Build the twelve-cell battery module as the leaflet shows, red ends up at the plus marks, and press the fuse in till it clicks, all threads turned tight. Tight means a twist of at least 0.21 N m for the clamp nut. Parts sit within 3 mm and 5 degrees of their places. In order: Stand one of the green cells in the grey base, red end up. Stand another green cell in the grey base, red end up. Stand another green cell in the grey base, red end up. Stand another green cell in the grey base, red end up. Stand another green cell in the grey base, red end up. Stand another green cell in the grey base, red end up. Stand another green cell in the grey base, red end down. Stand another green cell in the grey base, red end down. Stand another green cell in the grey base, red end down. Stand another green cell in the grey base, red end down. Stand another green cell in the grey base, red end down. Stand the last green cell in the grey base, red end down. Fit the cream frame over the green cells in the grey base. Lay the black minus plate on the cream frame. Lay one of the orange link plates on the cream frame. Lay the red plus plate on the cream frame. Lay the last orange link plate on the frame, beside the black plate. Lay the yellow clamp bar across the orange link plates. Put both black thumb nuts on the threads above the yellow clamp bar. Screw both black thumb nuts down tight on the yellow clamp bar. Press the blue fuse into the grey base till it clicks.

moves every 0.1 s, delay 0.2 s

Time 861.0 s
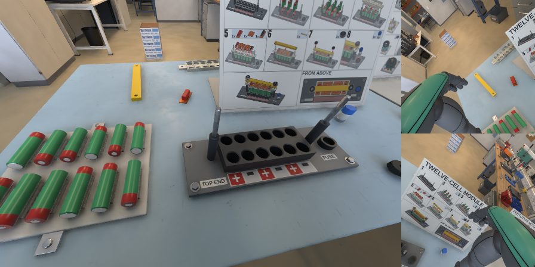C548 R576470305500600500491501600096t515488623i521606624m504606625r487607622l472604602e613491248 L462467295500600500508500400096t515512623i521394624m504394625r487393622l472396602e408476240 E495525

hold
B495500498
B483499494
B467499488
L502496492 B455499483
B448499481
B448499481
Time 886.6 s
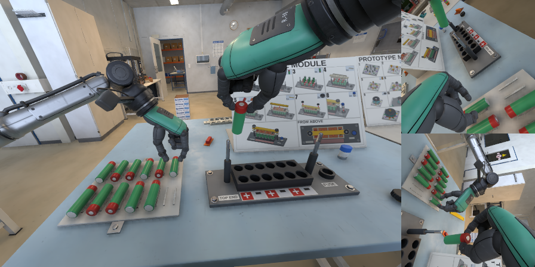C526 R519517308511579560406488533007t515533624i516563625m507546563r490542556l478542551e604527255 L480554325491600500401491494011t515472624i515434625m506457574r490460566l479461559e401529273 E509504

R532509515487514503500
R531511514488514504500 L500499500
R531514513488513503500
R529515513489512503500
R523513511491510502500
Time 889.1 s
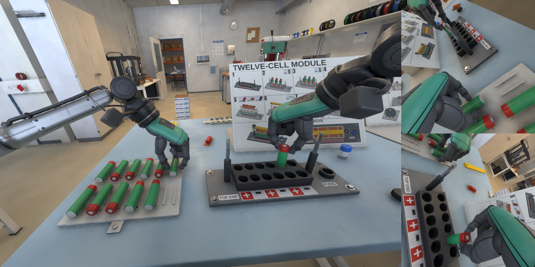C526 R548547320518597517429501571006t516533624i516562625m507546563r490543556l478542551e613538246 L479561325491600500401491494012t515472624i515434625m506457575r490460566l479461560e399531272 E509504

Rt500512496i501488496 Lt500496500i500502500
Rt500504499i500496499 Lt500494500i500504500
Rt500499500i500501500
Rt500499500 Lt500500499i501505500
Rt500498500i500502500 Lt500494498i501505499
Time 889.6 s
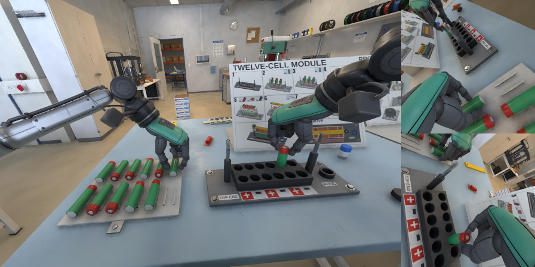C526 R548547320518597517429501571007t516533624i515563625m507546563r490543556l478542551e613538246 L479561325491600500401491494010t515470625i515435625m506457575r490460566l479461560e400531272 E509504

Rt500498500i500502500 L500501500t501483495i502515495m500500497r500500497l500500498
Lt503472490i504523490l501500497
R499500499 Lt503470488i505525488m500500497r500500497
Ri500499500 Li505525489m500500497r500500497l501499497
Lm500500497r500500497
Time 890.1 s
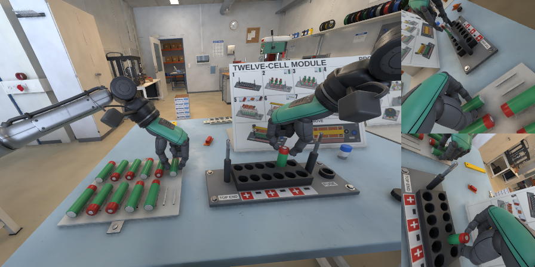C526 R548547320518597517429501571011t516530624i515566625m507546563r490543556l478542551e613538246 L479561325491600500401491494006t515469624i516439625m506456572r490460564l479461558e399531272 E509504

Lm500500497r500500497l500500498
Lm500500497r500500497l500500498
hold
Lm500500497r500499497l500499498
hold
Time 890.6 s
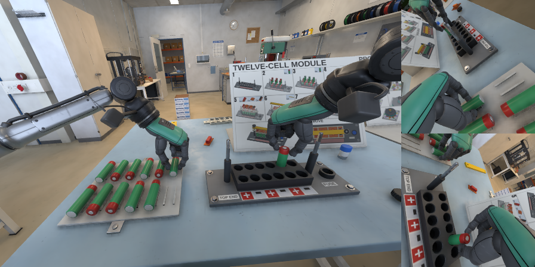C526 R548547320518597517429501571011t516529624i516565625m507546563r490543556l478542551e613538246 L479561325491600500401491494006t515468624i515439625m507456568r490460560l479460554e400531272 E509504

Lm500500497l500499498
R500500501
Lm500499498r500499499l500499499
hold
hold
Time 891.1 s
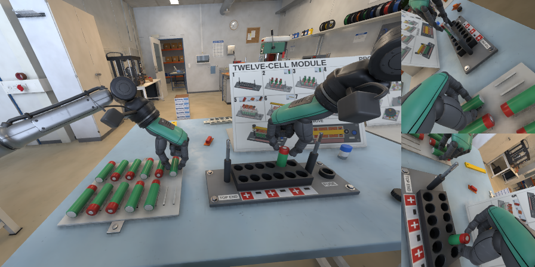C526 R548547320518597517429501571011t516529624i516565625m507546563r490543556l478542551e613538246 L479561325491600500401491494006t515468624i515439625m507456564r490459557l478459551e400531272 E509504

R500488500 L502489499501501499500r499499499
R499476500 L504478496502501500500
R496467498498498503500 L511471489507503500500
R493465496495495505500t500498500i500501500m500499505r500500503l500499501 L520471481512506501500
R490472496492492507500t499497500i500502500m500499506r500499504l501498506 L525473477514508501500
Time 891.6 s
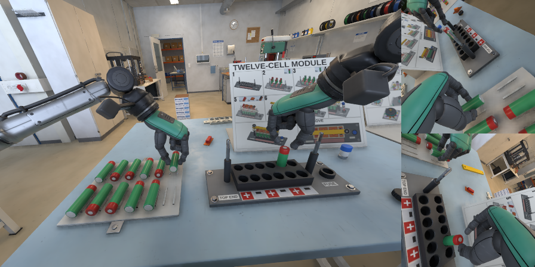C526 R547541320518597516429501570011t516529624i516565625m507546563r490543556l478542551e612536247 L481555324491600503400491495006t515468624i515439625m507455563r490457556l478458551e400530272 E509504

R488481496490490509500r500496505l500499504 L526477476515508501500e504486500
R487486496490489509500m500498505r500498505l500499503 L526480476515508501500e503485499
R486487496490489510500m500499504r500500504l501498503 L527480476516508500500
R486487495489489510500m499500505r500501503 L527480475516508500500
R486487495489490510500t500499500i500501500m500500502r500500502 L526479475516508501500
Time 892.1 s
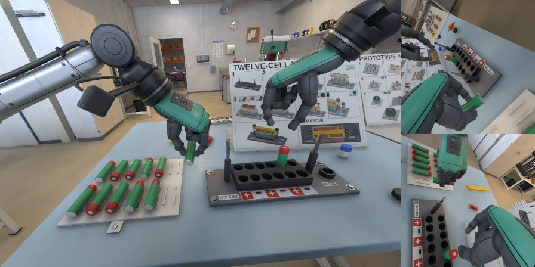C527 R540528318501600502418500557014t515526624i516567625m507543570r490540562l478540555e605531254 L494542313492595531401489507006t515468624i515439625m507455563r490457556l478458551e402523272 E509504

R486487496490490509500m500500502r500500502l500500501 L526480476516509501500
R486487496490489509500r500500502e485496510 L526480476515509501500
R486487496490489510500r500500501l500501501 L525481477515508501500
R486488496490490510500 L523482478514507500500
R486489496489490509500l500501501 L518486482511506500500e510485499
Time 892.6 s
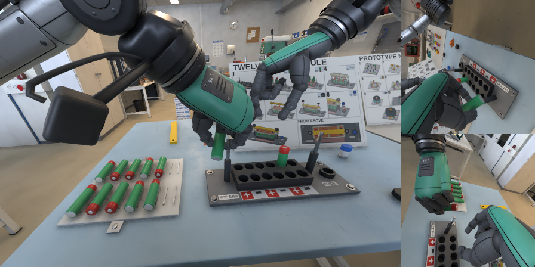C527 R532521314485597480409494540015t515526624i516568625m507543574r490541566l479538558e597530261 L509530301497581559403483518006t515468624i515439625m507455563r490457556l478458551e408515274 E509504

R485488496489489509500t500499500 L513490488508504500500
R485488496490490509500 L507494494504502500500
R486490495491491509500 L502498498501501500500
R489498492493493506500
R491504490496496504500
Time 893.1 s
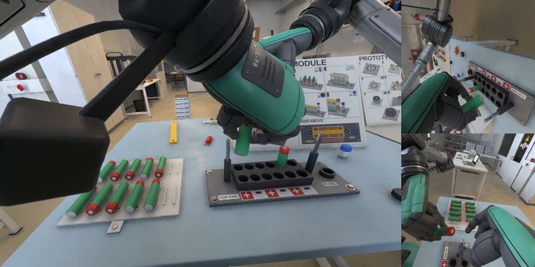C526 R524515311475587458404484524016t515525624i516568625m507543574r490541566l479539559e586529267 L517525295501571571405479523006t515468624i515439625m507455563r490457556l478458551e414508274 E509504

R495504492
hold
hold
hold
R498502496499500501500
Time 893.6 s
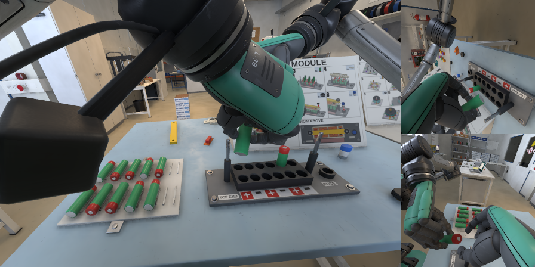C526 R521515308473584453404480520016t515525624i516568625m507543574r490541566l479539559e585532268 L517525295502571571405479523006t515468624i515439625m507455563r490457556l478458551e414508274 E509504

R497505492499501501500
R497506492499501501500
R497506492
R497506493
R497505494
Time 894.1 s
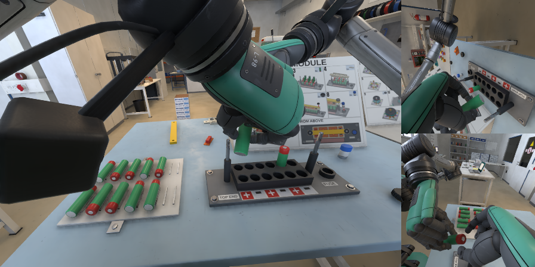C526 R519518305471583451405479521016t515525624i516568625m507543574r490541566l479539559e587535267 L517525295502571571405479523006t515468624i515439625m507455563r490457556l478458551e414508274 E509504

hold
hold
R500500499
Rt500505500i500496500
hold
Rt500505500i500495500
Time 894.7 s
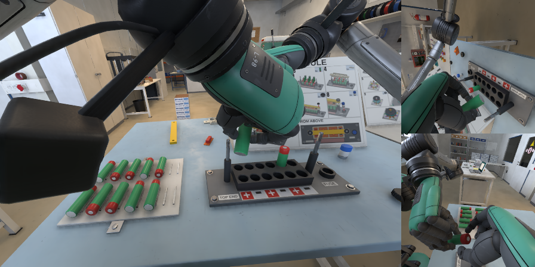C526 R519519303471583451405479521016t515525624i516568625m507543574r490541566l479539559e588537266 L517525295502571571405479523006t515468624i515439625m507455563r490457556l478458551e414508274 E509504

Rt500504500i500495500
Rt500504500i500495500
Rt499500500i500498500
Rt500506498i501493497m500500499r500500499l500500499
Rt501512496i502486495m500500497r500500497l500500497
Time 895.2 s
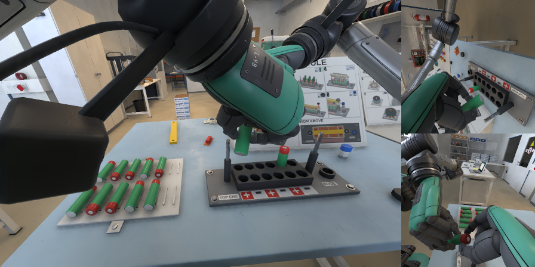C526 R519519303471582451405479521008t515530625i515564626m507543574r490541566l479539559e588538266 L517525295502571571405479523006t515468624i515439625m507455563r490457556l478458551e414508274 E509504

Rt502517494i503483494l501500497
Rm500500497r500500497
Rm500500497r500500497l501501498
Rm500500497l500500498
Rm500500497r499500497l500500498
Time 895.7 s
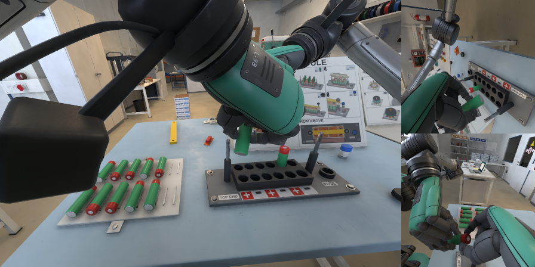C526 R519519303471582451405479521006t515532624i516562625m507543570r491541562l479539556e588538266 L517525295502571571405479523006t515468624i515439625m507455563r490457556l478458551e414508274 E509504

Rm500500497r499500497l500500498
hold
Rm500500497r500501497l500501498 Lt502485496i502513496
Lt501500500i500501500
Lt500501500i500499500
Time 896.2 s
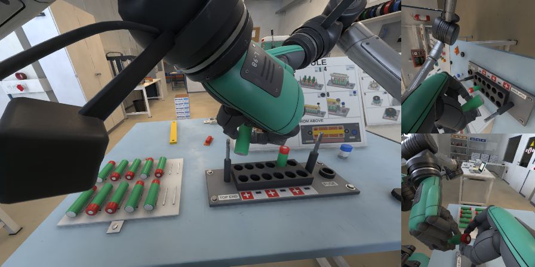C526 R519519303471582451405479521006t515532624i517562625m507543566r490541559l479540553e588538266 L517525295502571571405479523006t515468624i515438625m507455563r490457556l478458551e414508274 E509504

Rm500501498r500501499l500501499 Lt500501500i500499500
Lt500502500i500499500
Lt500503500i500498500
Lt500508500i500493500m500502503r500500503l501502502
Li500492500m500502504r500501504l501503503
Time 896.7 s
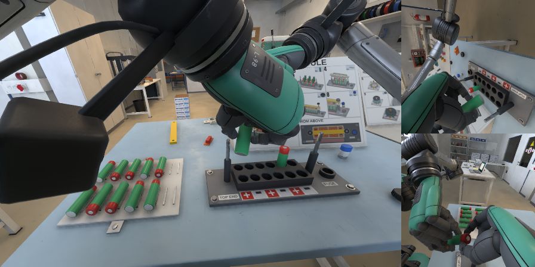C526 R519519303471583451405479521006t515532624i517562625m507544563r490542556l478541551e588538266 L517525295502571571405479523010t515471625i515435626m507455563r490457556l478458551e414508274 E509504

Lt500504500i500495500m500502507r500502507l500502505
Li500499500m500500506l500501503
R502500500501501499500 L498496495i500501500m500499506r500500504l500500502
R505500501504504497500 L495490488498499500500r500500502l501500502
R510501501506506494500 L488493489494497500500t500499500i500502500r500500502
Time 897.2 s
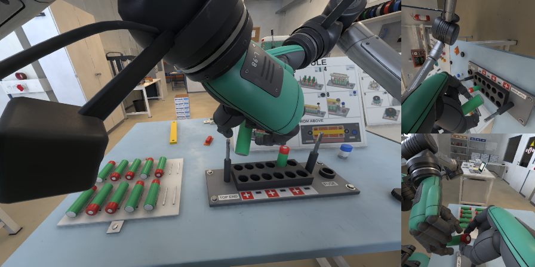C526 R519520303471583452405479521006t515532624i517562625m507544563r490542556l478541551e588538266 L516525295502571571405479523020t515477625i515428626m507457571r490459563l478461556e414508274 E509504

R514502501508508492500e516492490 L478505497489494499500m499500501l501500502
R515503502510510491500 L470516505486492499500t500497499i500503499r500500502l500500502
R515503502511510490500 L467520509484492499500t500499500i500501500m500500501
R516503502511510489500t503515495m500501500r500501499 L468521510484492499500t500497500i500503500
R516503502511511489500 L468521510484492499500t500493499i500508499m500500499r500500498l501500499
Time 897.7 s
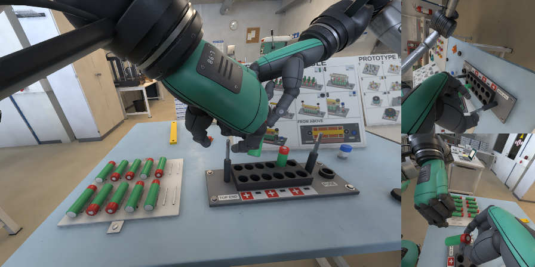C526 R525522305477592468406488533006t515532624i517562625m507544563r490542556l478541551e595535262 L506527293497582557403484517016t515475624i515431625m506457574r490459566l478461559e407511272 E509504

R516503501511510490500 L468521510484492500500t500498500i500502500m500499500r500501500l501500500e478517489
R516503501510510490500 L468521511484492500500t500501500i500499500e478515486
R516503502510510490500 L468521510484492500500m500500501l500500501
R515503502511510490500 L467522510484492499500
R515504502511510490500 L468521510485492499500t500498500i500502500
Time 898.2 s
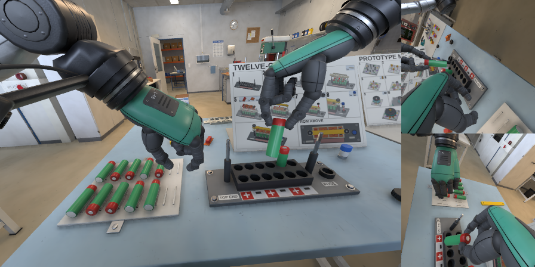C526 R535524307492599490413497549007t517532624i517562625m507545563r490543556l478541551e603532256 L488540297492595529401490506013t515473624i515433625m506456574r490460566l479461559e395522266 E509504

R515504502511510490500 L469521510485492500500t500492498i500508498m500500498r500499498l500499499
R515504502510510490500 L475520508488494500500t500497500i500502500m499500500r500499500l501500500
R515504502510510490500 L484519505492496500500t500502501i500498501m500500501
R512503502509509491500 L492514502m500500501r500500501l500500501
R510502501507506494500 L497507501499499500500
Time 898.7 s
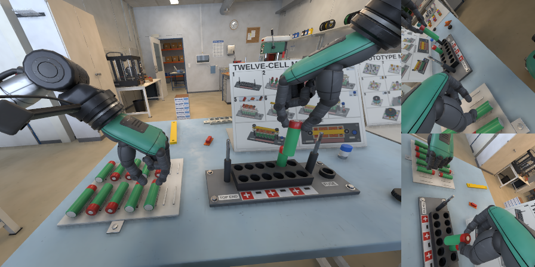C526 R544526309510599511423501564007t517532624i517562625m507545563r490543556l478541551e609531250 L472551301492600503400492496008t515469624i516437625m506457573r490459566l479461559e387530259 E509504

R506501500504504496500e504496494 L500501500t500501500
hold
hold
hold
R500509500500500501500 L501504499500500501500
